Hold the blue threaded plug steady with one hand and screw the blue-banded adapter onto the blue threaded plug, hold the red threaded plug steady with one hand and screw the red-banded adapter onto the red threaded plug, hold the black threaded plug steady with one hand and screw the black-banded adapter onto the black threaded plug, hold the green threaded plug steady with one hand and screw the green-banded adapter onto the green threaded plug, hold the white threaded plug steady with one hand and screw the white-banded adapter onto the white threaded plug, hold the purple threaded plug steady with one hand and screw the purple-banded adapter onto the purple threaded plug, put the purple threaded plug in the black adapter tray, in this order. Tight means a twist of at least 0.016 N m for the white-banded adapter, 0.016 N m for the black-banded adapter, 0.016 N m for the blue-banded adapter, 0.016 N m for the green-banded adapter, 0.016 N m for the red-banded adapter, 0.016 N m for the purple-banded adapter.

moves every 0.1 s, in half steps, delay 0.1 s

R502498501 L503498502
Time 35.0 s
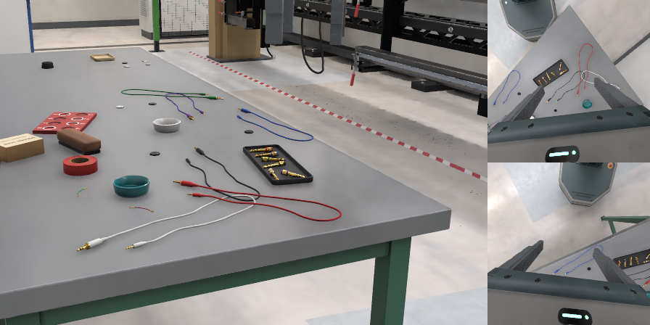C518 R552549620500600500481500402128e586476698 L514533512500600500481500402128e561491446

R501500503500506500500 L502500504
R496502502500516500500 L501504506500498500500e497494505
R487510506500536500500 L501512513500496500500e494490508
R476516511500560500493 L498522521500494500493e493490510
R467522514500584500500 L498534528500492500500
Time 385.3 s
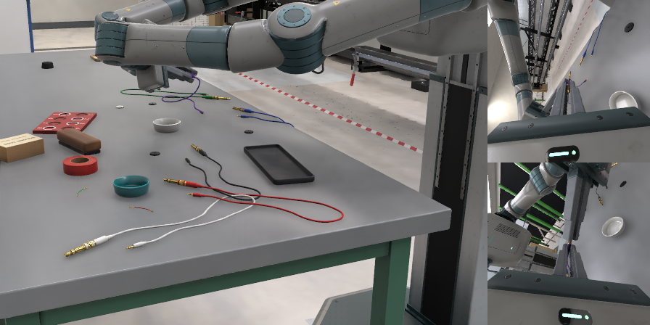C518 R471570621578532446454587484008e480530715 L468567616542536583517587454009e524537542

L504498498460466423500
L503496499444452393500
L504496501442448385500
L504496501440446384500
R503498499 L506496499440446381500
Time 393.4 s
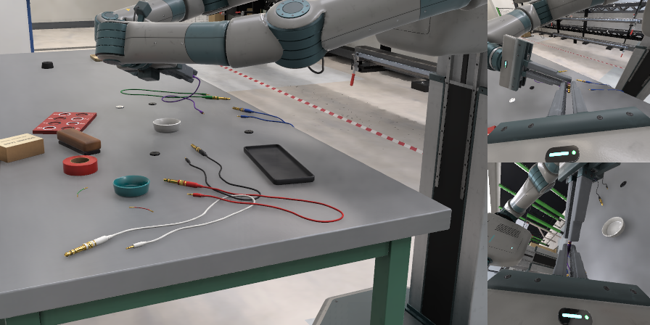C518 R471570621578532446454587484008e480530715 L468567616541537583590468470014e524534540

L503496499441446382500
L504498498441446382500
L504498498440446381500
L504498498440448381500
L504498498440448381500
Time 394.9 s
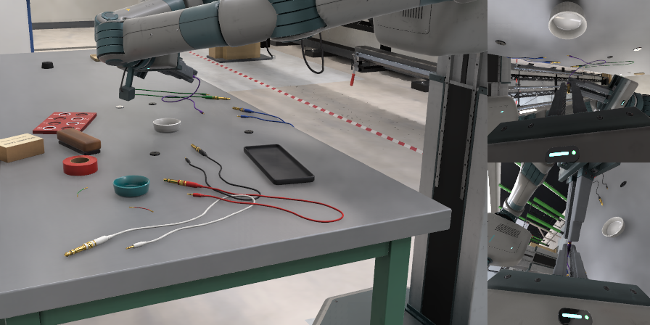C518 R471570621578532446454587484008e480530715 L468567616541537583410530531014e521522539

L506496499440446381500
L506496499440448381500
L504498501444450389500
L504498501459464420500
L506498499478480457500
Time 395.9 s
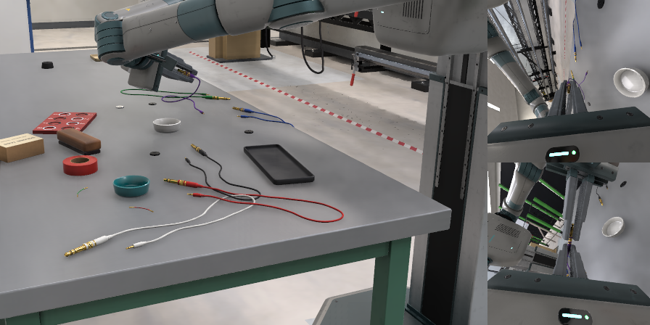C518 R471570621578532446454587484008e480530715 L468567616541537583477593470013e521519539

L503498499500500500497
hold
L506496499503504507500
L506498499520518539500
L506498499539534576500e501510510
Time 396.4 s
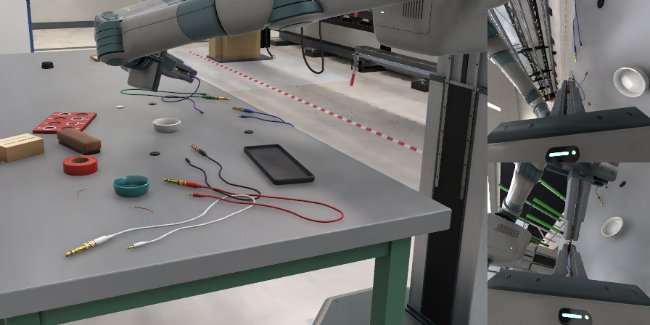C518 R471570621578532446454587484008e480530715 L468567616541537583476593471008e520519540

L506498499553546605500
L506498499558550615500
L506498499560552619500
L504498498560552619500
L504498498560554619500
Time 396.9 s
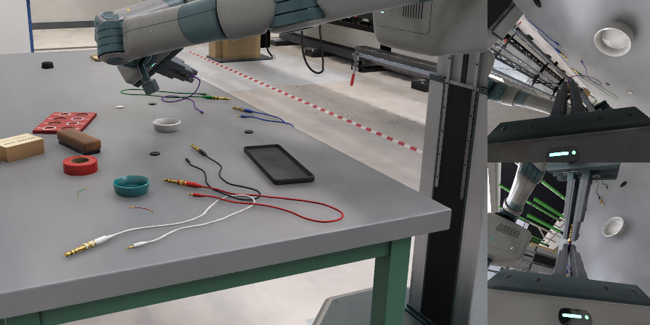C518 R472570621578532446454587484008e480530714 L468567616541537583416550519008e521522538

L503498499560552619500
L504498501560552619500
L504498501560552619500
L504496498560552619500
L504498498560552619500
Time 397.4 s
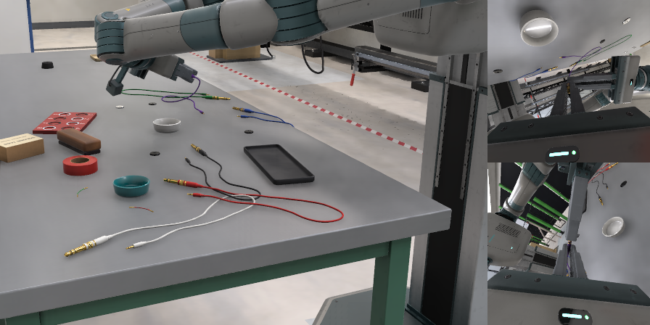C518 R471570621578532446454587484008e480530714 L468567616541537583422466553008e522525538

L504498498560552619500
L504498498560554619500
L506498499560554619500
L504498501560552619500
L506498499560552619500
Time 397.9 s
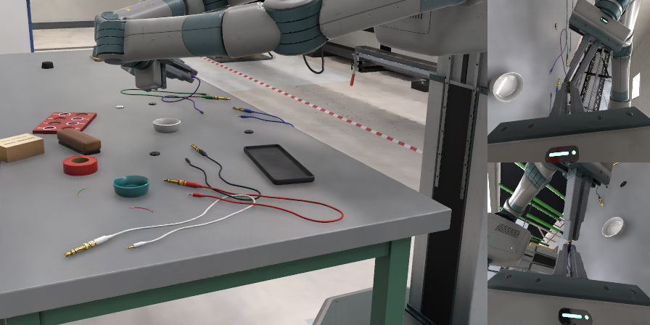C518 R471570621578532446454587484008e480530714 L468567616541537583502408540008e523529539

L504498498560552619500
L504498498560554619500
L504498498560554619500
L504498501560554619500
L506498499560552619500
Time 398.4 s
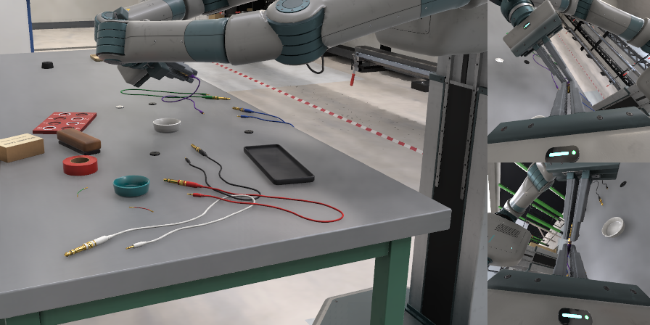C518 R471570621578532446454587484008e480530714 L468567616541537583580441487008e524533540

L504498498560552619500
L504498498560552619500e495502516
L504498498560554619500
L504498498560554619500
L506498499560554619500
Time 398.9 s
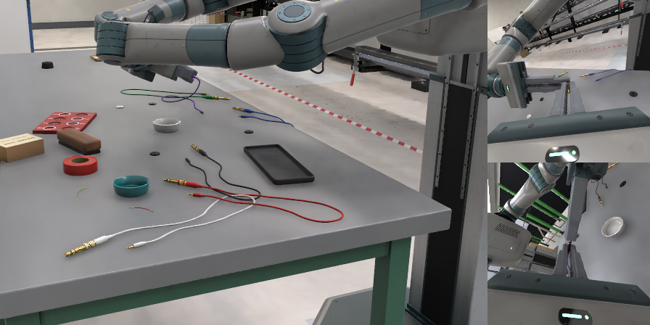C518 R471570621578532446453587484008e480530714 L468567616541537584573542446008e524535542

L504498498557550612500
L504498498540536581500
hold
hold
hold
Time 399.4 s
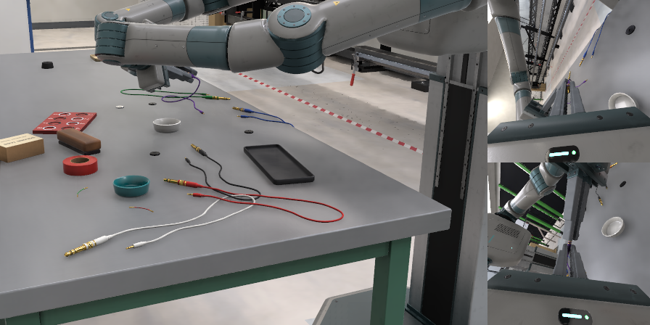C518 R471570621578532446454587484008e480530715 L468567616542537583517587453008e524537543

hold
L504498498481482463506
L504498498461464424500
L504496501446452393500
L504496501440448384500
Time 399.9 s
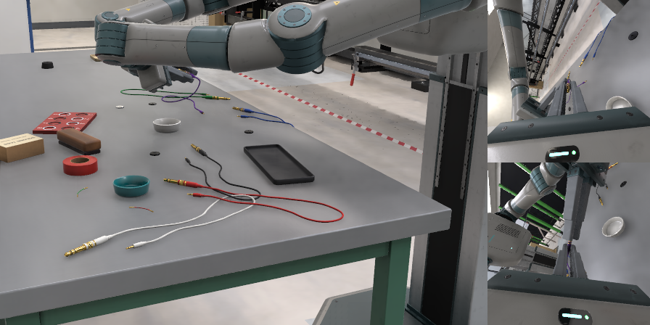C518 R471570621578532446454587484008e480530715 L468567616541537583543573447014e524536542

L504496501440448381500
L504496501440446381500
L506496499440446381500
L506496499440446384500
L504498498440448384500
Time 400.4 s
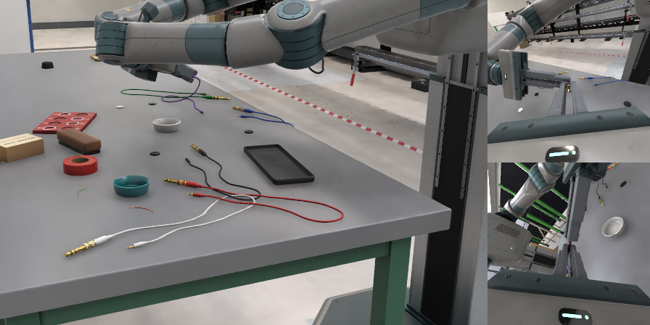C518 R471570621578532446454587484008e480530714 L468567616541537583591487461014e524534540

L503498499441446382500
L503498499440446381500
L506498499440446381500
L506498499440448381500
L504496498440446381500
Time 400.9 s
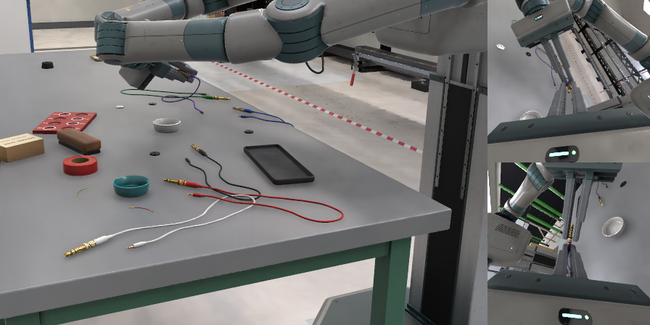C518 R471570621578532446454587484008e480530714 L468567616541537583549414514014e523531539

L503496499440446381500e491476506
L504496498439446383500
L506498499440448384500
L504496498440448384500
L506498499441448382500
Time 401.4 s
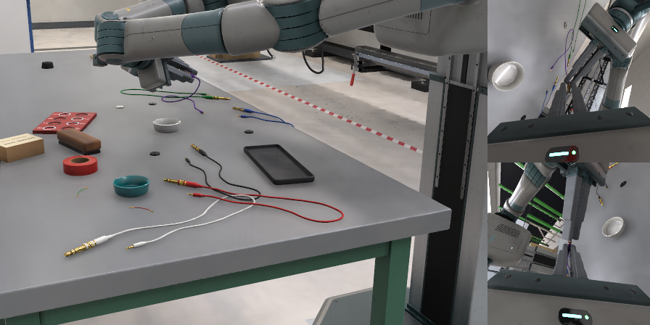C518 R471570621578532446454587484008e480530715 L468567616541537583467421551014e523527538

L506498499440446381500
L506498499440446381500
L506498499439448383500
L506498499440448381500
L504496501440448381500
